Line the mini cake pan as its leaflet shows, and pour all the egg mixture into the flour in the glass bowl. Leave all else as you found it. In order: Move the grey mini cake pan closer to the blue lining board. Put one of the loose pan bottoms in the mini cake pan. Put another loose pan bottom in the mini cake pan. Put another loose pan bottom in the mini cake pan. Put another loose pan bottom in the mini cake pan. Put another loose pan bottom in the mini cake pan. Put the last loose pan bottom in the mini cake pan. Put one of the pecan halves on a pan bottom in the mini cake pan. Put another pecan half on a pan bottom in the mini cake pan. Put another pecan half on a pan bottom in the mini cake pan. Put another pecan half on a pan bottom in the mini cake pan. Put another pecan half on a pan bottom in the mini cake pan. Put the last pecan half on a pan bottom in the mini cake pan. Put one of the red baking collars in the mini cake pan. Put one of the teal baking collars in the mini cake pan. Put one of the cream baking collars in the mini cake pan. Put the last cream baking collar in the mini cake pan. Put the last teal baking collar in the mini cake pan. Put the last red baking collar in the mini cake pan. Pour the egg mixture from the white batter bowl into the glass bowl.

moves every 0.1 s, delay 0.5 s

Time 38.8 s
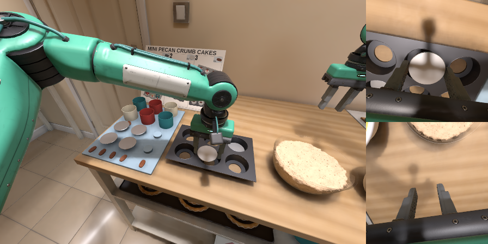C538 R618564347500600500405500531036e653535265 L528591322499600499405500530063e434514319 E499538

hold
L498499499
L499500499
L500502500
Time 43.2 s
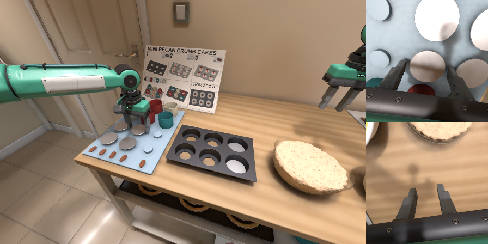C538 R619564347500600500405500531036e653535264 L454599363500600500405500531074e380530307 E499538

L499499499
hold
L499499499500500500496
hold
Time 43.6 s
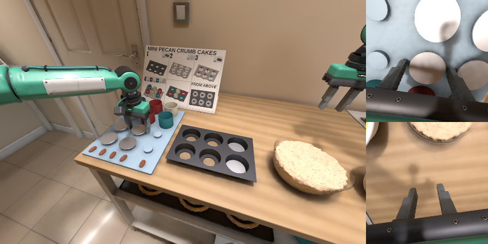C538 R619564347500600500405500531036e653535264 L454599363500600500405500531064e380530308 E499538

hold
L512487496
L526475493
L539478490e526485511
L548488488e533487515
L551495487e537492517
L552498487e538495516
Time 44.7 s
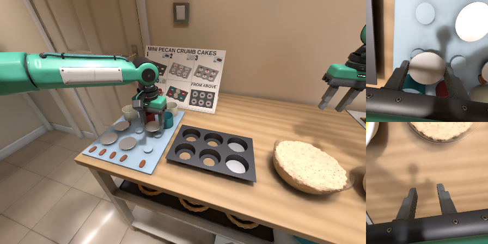C538 R619564347500600500405500531036e653535264 L476591358499600500405499531063e395524314 E499538

L551499487e546500509
L551500487e547502507
L548502487e545503505
L541504489e539505503
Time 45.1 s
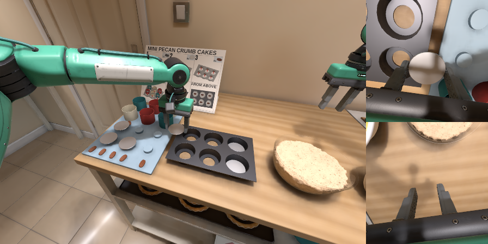C538 R618564347500600500405500531036e653535265 L500591352499600500405499531063e413522320 E499538

L524503494
hold
L499498499
hold
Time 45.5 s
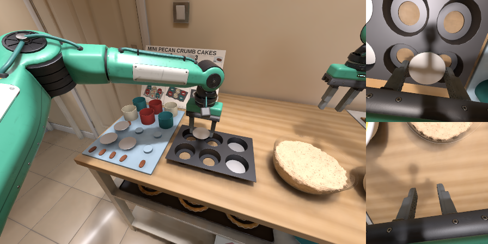C538 R618564347500600500405500531036e653535264 L522592347499600500405499531063e433521323 E499538

hold
hold
L499502500
L499505500
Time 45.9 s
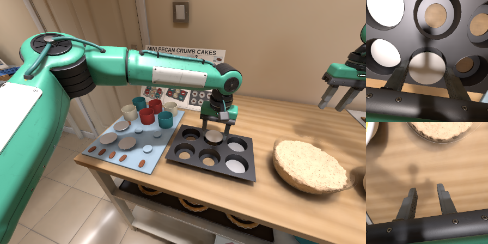C538 R618564347500600500405500531036e653535265 L529593345500600500405500531063e439522323 E499538

L499505500
L499504499501500500510
L499502499501500500508
hold
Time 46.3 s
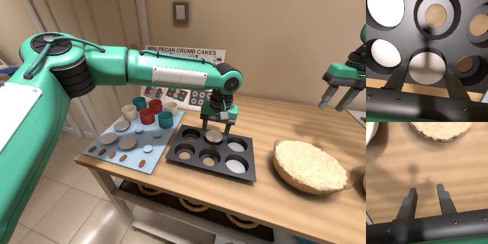C538 R618564347500600500405500531036e652535265 L529593346500600500405500531063e439522323 E499538

hold
hold
hold
L486490498
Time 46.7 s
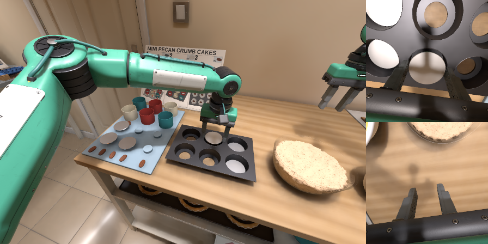C538 R618564347500600500405500531036e652535265 L529595346500600501405499531073e439523323 E499538

L471482498500499500503
L459484498e463491495
L453492497e458494494
L451497498e456497492
L451498498e456500491
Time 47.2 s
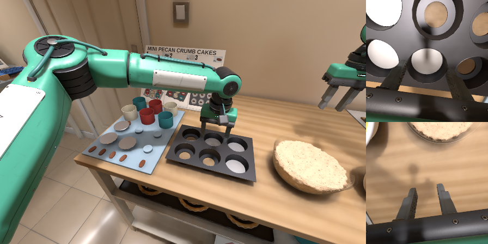C538 R618564347500600500405500531036e652535265 L528595346499600500405499531071e437522323 E499538

L450499498499500500500e456502489
L450499498e456503487
L450499497e457504485
L451499497e459504483
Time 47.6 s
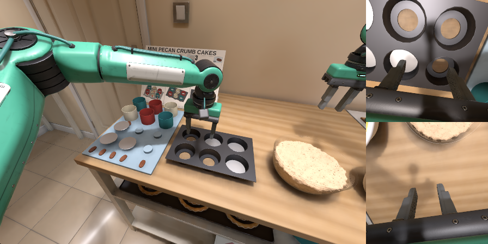C538 R618564347500600500405500531036e653535265 L510590345500600501405500531074e418519320 E499538

L450499498e460506481
L450499498e460507479
L451500498500500500500e462508478
L452500498e464509477
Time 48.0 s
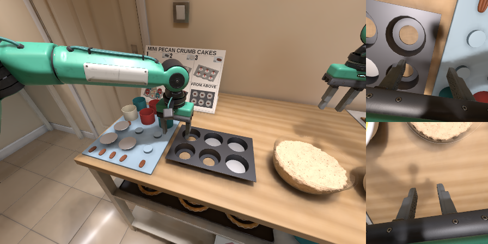C538 R618564347500600500405500531036e653535264 L489590345500600500405500531074e398520314 E499538

L454502498e468510478
L461504498e474510481
L477503498
L492501499
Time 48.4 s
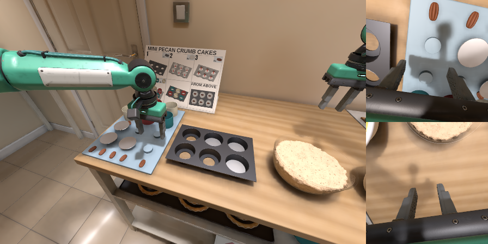C538 R619564347500600500405500531036e653535265 L467589344500600500405500531074e380523304 E499538

hold
hold
L499506499
L499514499
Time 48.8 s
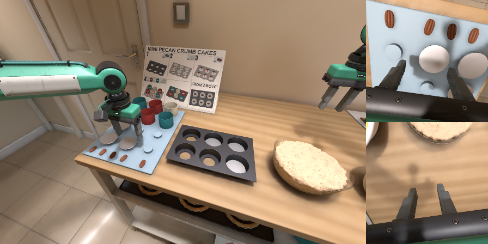C538 R619564347500600500405500531036e653535265 L449591344500600500405500531074e369527296 E499538

L499517499
L499515499
L500510499
L500505499
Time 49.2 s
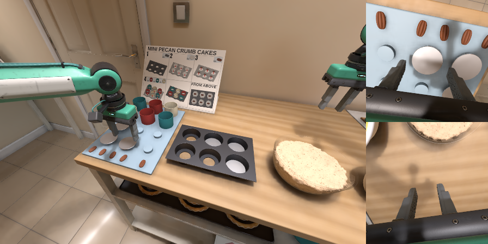C538 R619564347500600500405500531036e653535265 L448591344500600500405500531074e368527296 E499538

hold
L499500499
L499500499500500500486
hold
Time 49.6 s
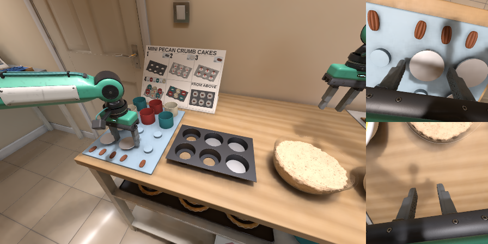C538 R619564347500600500405500531036e653535265 L448598344500600500405500530074e368530297 E499538

hold
hold
hold
L500499499500500500496
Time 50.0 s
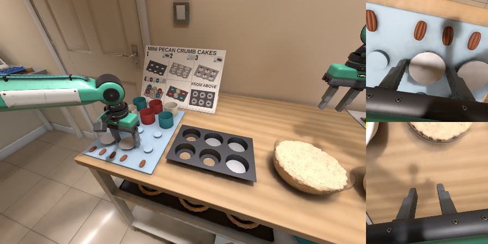C538 R619564347500600500405500531036e653535265 L448599344500600500405500531074e368530297 E499538

hold
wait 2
L511486496
L525475493e518483509
L539478489e528480516
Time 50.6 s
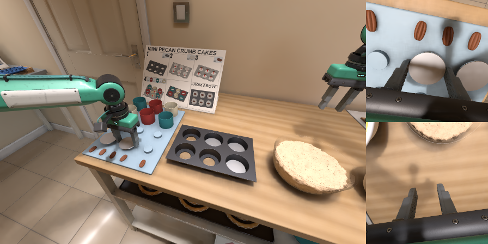C538 R619564347500600500405500531036e653535265 L448599344500600500405500531063e368530297 E499538

L548488487e533484521
L552495487e538488524
L552498486e541491523
L551499486e542491521
L551499486
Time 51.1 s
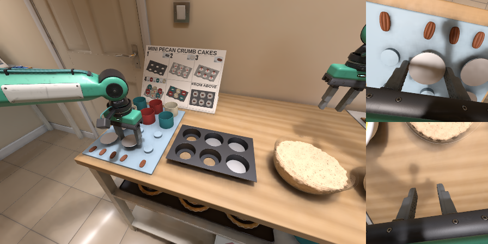C538 R619564347500600500405500531036e653535265 L456593342500600500405500530063e375524301 E499538

L552499486
L552500486
L552499486e549495513
L551500486e550495510
